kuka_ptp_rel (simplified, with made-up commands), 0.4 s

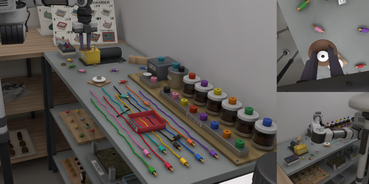R joints -76 97 79 127 78 94 -133, 608 74 149, 1 0 -100, 99 -16 1, 22. Torso joints 655. Base. Camera -174 -1436 680, 54 73 -41, 82 -58 5

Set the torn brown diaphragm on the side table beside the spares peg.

PTP_REL {A1 1.40, A2 -4.82, A3 8.63, A4 5.55, A5 8.97, A6 -3.94, A7 2.38}
GRIP(16.0)
